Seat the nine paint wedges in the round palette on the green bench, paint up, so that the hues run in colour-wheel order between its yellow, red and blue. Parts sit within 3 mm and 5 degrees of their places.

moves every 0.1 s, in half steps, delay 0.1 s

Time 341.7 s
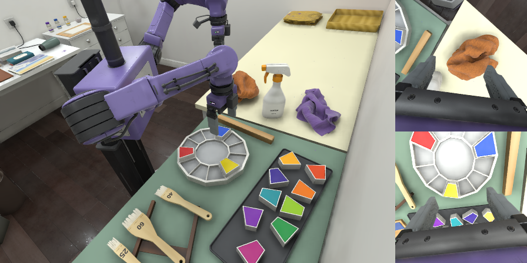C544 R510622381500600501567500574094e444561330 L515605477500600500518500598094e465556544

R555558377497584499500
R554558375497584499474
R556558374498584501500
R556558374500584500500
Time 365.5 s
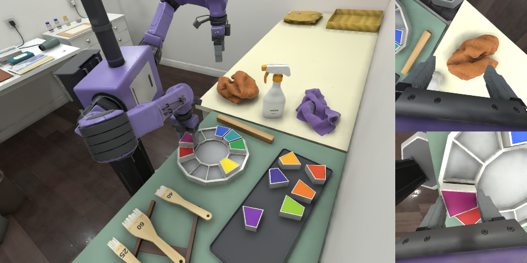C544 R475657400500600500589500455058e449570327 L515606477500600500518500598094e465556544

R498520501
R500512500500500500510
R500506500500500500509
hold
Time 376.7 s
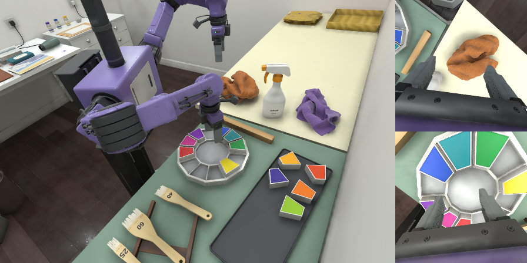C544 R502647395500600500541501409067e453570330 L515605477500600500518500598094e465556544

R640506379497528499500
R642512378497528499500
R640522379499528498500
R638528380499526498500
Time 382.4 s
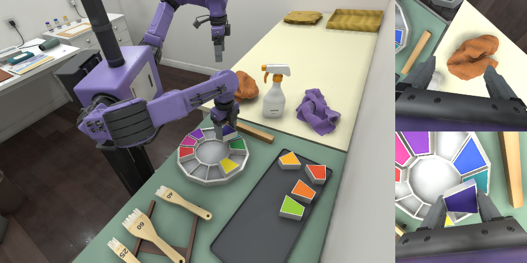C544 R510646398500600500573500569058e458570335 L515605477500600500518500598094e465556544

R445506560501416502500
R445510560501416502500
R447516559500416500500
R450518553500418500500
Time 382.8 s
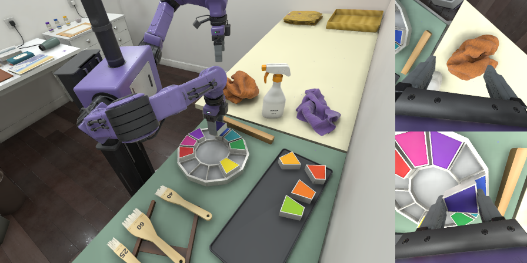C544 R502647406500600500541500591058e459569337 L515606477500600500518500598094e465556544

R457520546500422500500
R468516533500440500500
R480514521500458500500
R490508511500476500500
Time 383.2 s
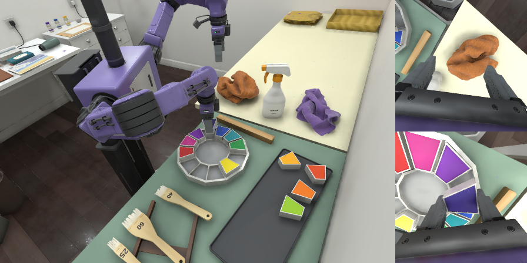C544 R496650413500600500501500600058e462569341 L515606477500600500518500598094e465556544

hold
hold
hold
hold
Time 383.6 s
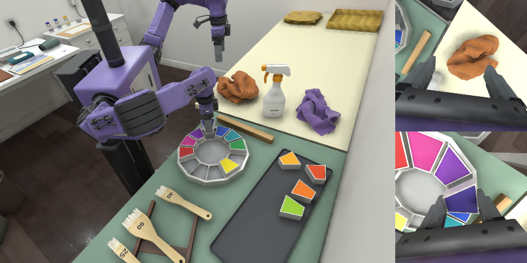C544 R495651414500600500496500600058e462569341 L515606477500600500518500598094e465556544

R500514500
R500530500
R500544500
R500548500
R500542500
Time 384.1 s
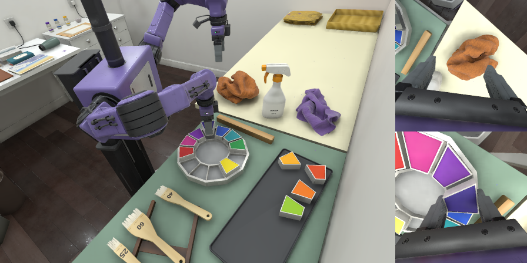C544 R495654414500600500496500600058e463571341 L515605477500600500518500598094e465556544

R497532499
R498520501
R497512499500500500510
R500506500501500502509
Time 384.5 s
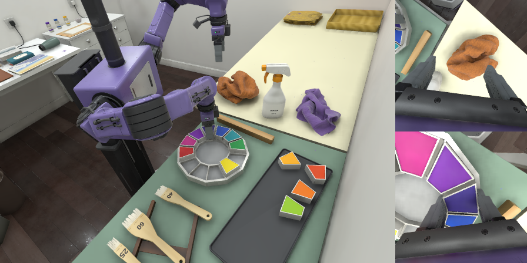C544 R495660414500600500496500600058e465573342 L515606477500600500518500598094e465556544

hold
hold
R500500500
hold
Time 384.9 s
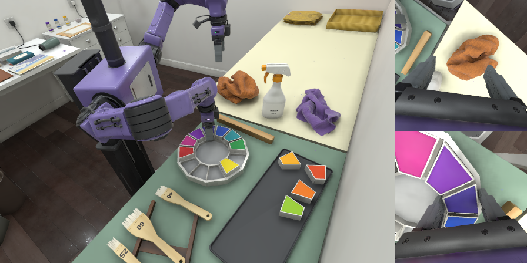C544 R495661414499600500496500600067e466574342 L515605477500600500518500598094e465556544

hold
R500494500e498490501 L500496500
R500482500e498478501 L500484500e500484500
R500466500e498460501 L500466500e500466500
R500446500e497446499 L500446500e499450498
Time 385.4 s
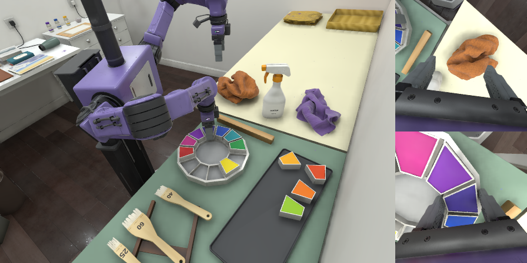C544 R495659414499600500496500600067e465573342 L515604477500600500518500598094e465556544

R500432500e495438499 L500430500e498440497
R500434500e496438498 L499432498e499440498
R500438500e499440498 L497438499e499440498
R500442500e500442500 L498442501e500442500
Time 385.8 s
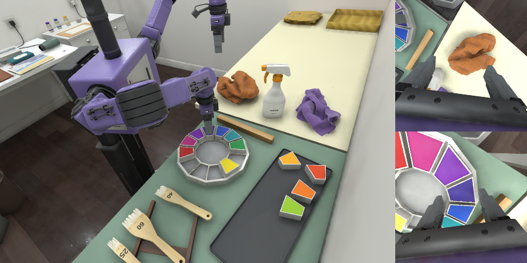C544 R495650414500600500496500600067e465565342 L515595477500600500518500598094e465548544

R500444500e500442500 L500446500e500442500
R500454500e503448501 L500454500e502446503
Re503462501 L500470500e504462502
R497486499
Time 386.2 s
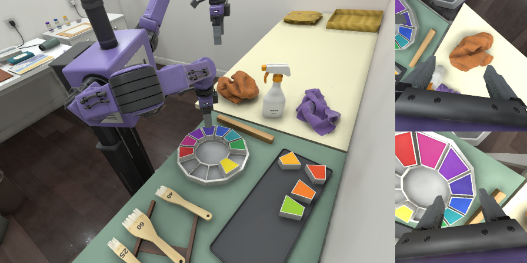C544 R495642414499600500496500600067e465556342 L515587477500600500518500598094e465539544

hold
R500498500
hold
R500498500
hold
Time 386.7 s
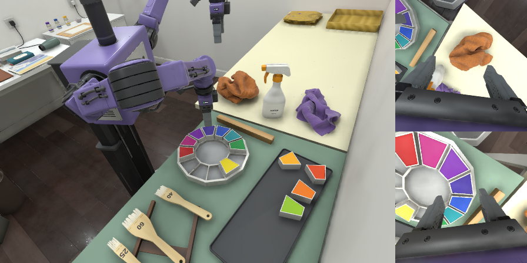C544 R495641414499600500496500600067e465553342 L515586477500600500518500598094e465537544

hold
B500500495
B500500487
B500500477
B500500467
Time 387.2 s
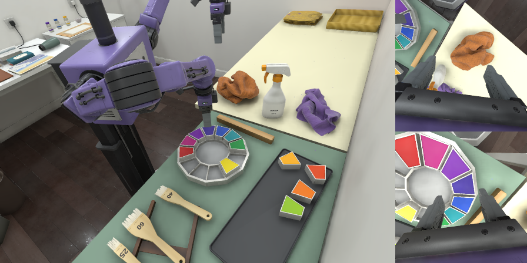C544 R495641412499600500498500600067e464553341 L516586475500600500520500598094e467537543

L500500496 B500500458
R498500497 B500500450
B500500443
B500500436
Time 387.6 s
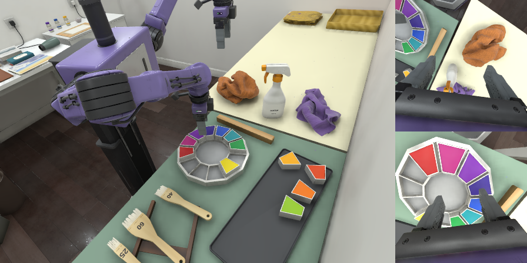C544 R490641400499600500510500599067e452553335 L519586460500600500532500595094e478536536

L499498498 B500500430
R499500498500502500500 B500500425
B500500421
L499500498 B500500418
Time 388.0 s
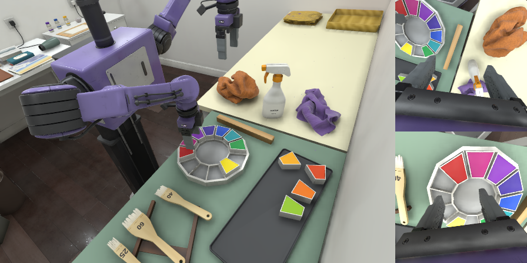C544 R479641383499600500531500595067e430553328 L520586436500600500551500586094e495536519

L499500498 B500500416
B500500415
B500500415
B500500416
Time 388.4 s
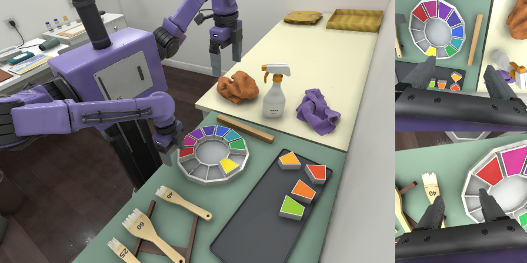C544 R463641367499600500553500585067e402553325 L515586408500600500570500571094e511536495

B500500418
B500500422
B500500427
B500500432
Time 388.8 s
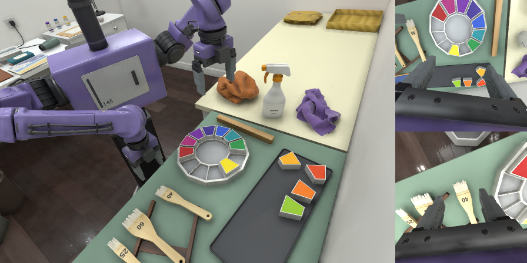C544 R442641354500600501573500568067e368553330 L502586380500600500586500551094e521536462

B500500438
B500500446
L501500502 B500500455
B500500463
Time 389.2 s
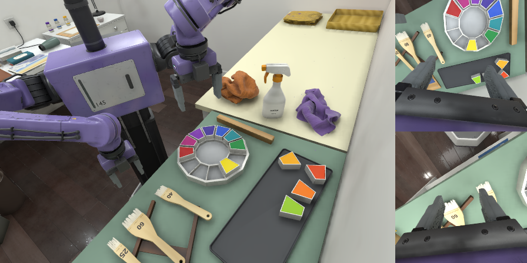C544 R428641349500600501583500556067e354553336 L492586366500600500593500537094e523536446

R503498501 L502500503 B500500471
B500500481
B500500491
R503500501 L504498502
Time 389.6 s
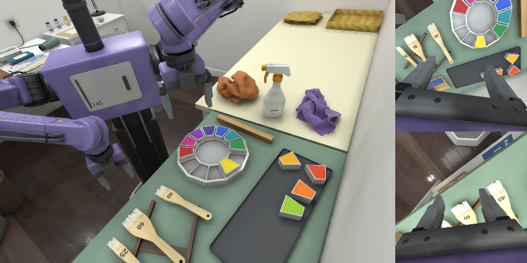C544 R421641348500600501587500550067e345553341 L486586360500600500595500530094e523536436

hold
hold
L500500500
R500500500499498498500
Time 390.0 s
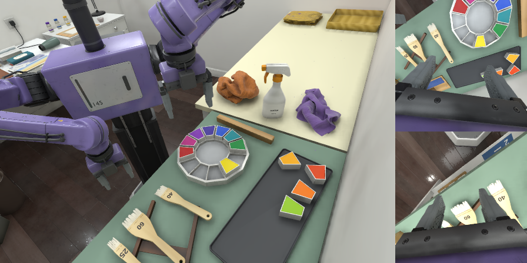C544 R422641348500600501587500550067e345553341 L487585360500600500595500530094e523537436

hold
hold
R500500500500500500500
hold
hold
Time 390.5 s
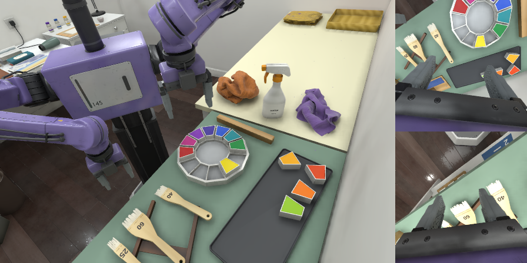C544 R422641348500600500586500551067e344553341 L487586360500600500595500530094e523537436

L503504498500494500500
L512510497500486500500e511514496
L532528491500466500500e523530496
L555548486500448500500e530540496
L582570477500430500500
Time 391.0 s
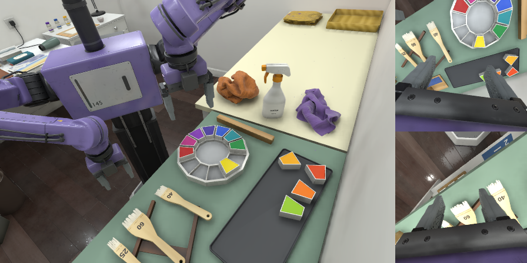C544 R422641348500600500586500551067e344553341 L488587360500600500593500536094e524538435

L602588473500422500500
L614598468500416500500
L620606467500416500500
L622608468500414500500
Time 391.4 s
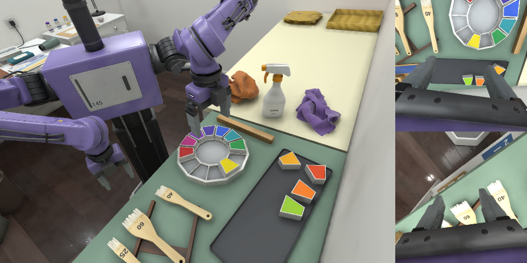C544 R422641348500600500586500551067e344553341 L504601355499600500569500572094e530547435

L622610468499414498474
L624608467499414498500
L624608467499414498500
L624608467499414498500
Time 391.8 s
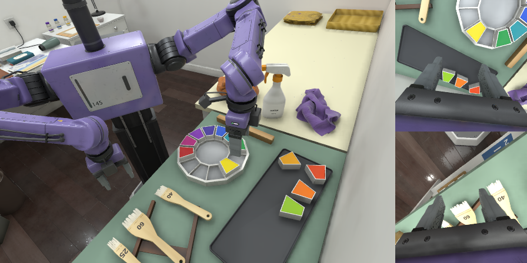C544 R422641348500600500586500551067e344553341 L520615351499600500535500594068e533553433

L624608467499414498500
L624608467499414498500
L624608467499414498500
L623608465499414498500
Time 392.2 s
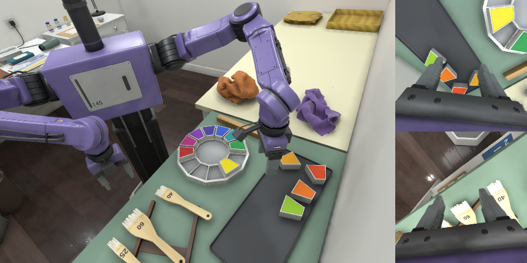C544 R422641348500600500586500551067e344553341 L539631346499600500491500600068e534559428

L621606466499416498500
L609596469499418498500
L593582473499422498500
L567558479499438498500
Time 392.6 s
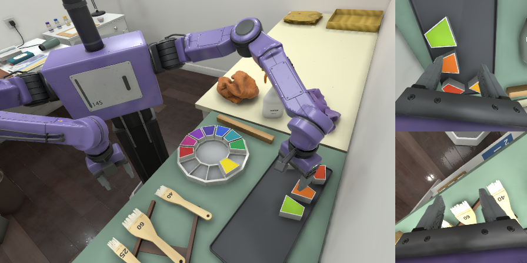C544 R422641348500600500586500551067e344553341 L558648341499600501448499586068e533568417

L543536486499456498500
hold
L509506495
L502502496
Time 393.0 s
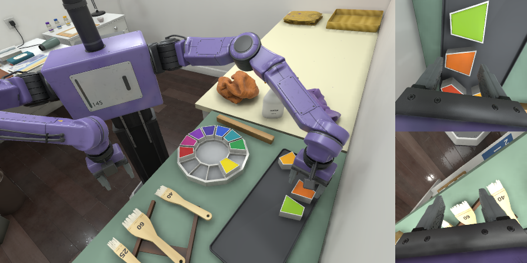C544 R422641348500600500586500551067e345553341 L567655339499600501426499568068e531574410

hold
hold
hold
L500512500
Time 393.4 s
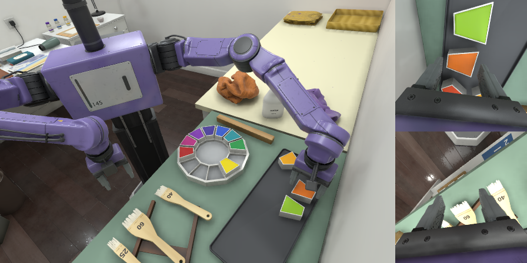C544 R422641348500600500586500551067e345553341 L567656338500600501425500567068e531575409

L500524500497500499500
L500534500
L500536500
L500530500
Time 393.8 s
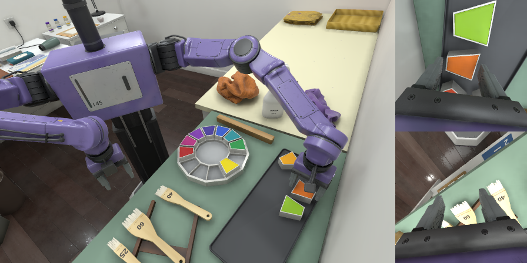C544 R422641348500600500586500551067e345553341 L567660338500600500425500567068e531577409

L500522500
hold
L498506501
hold
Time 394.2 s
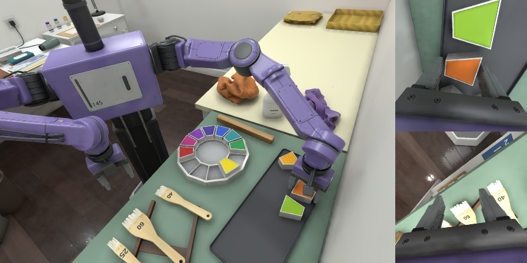C544 R422641348500600500586500551067e344553341 L567662338500600499425500567068e531578409

L500502500500500500485
L500500500
hold
hold
L500500500500500500494
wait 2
L500488500
L500474500
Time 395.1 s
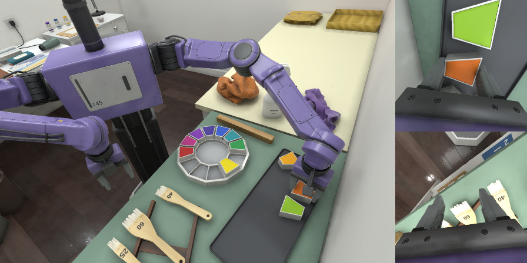C544 R422641348500600500586500551067e345553341 L567663338500600499425500567058e531578409

L500450500
L494432501500496500500
L481420507500482500500
L461420513500466500500
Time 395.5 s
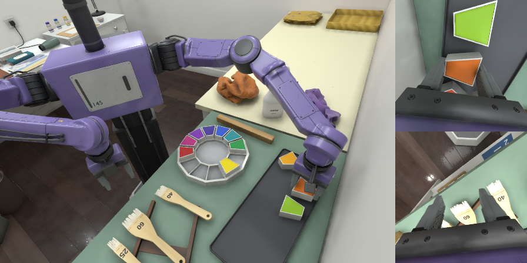C544 R422641348500600500586500551067e345553341 L567657338500600499425501566058e532575410

L431434524500446500500
L401454537501430502500
L374472546501420502500
L358486551501414502500
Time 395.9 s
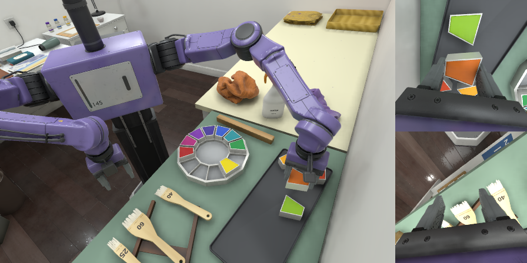C544 R422641348500600500586500551067e344553341 L559647341500600499412501547058e534568418

L349494554501412502500
L346498553501410502500
L344498554501410502500
L344498554501410502500
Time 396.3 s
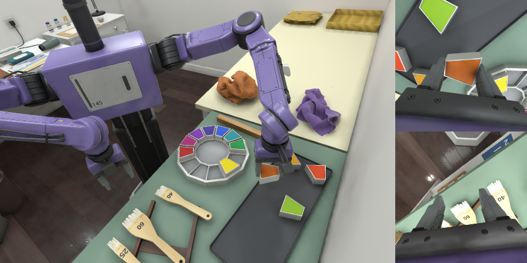C544 R422641348500600500586500551067e344553341 L537646349500600499400500504058e536565429

L345502556501410502500
L345506556501410502500
L347510555500410500500
L349516554500412500500
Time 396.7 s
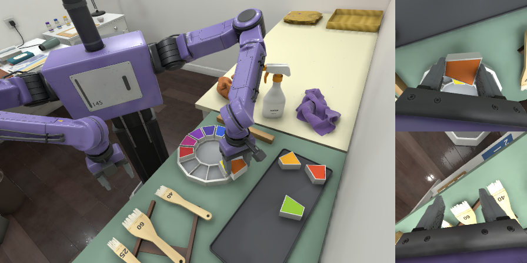C544 R422641348500600500586500551067e344553341 L514646357500600500409500458058e537564433

L363520550501414502500
L382522544499420503500
L414520532499436503500
L445514521501454502500
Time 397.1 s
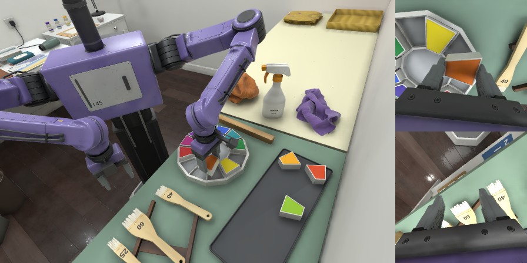C544 R422641348500600500586500551067e345553341 L491649365501600500441500419058e536564428

L471508510501474502500
L485504506
hold
L498500501500498500500
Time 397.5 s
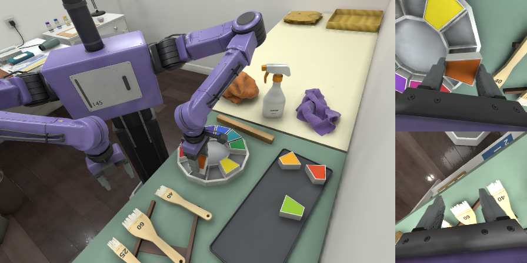C544 R422641348500600500586500551067e345553341 L486650366500600500454500411058e536564426

hold
hold
L500516500
L498532501
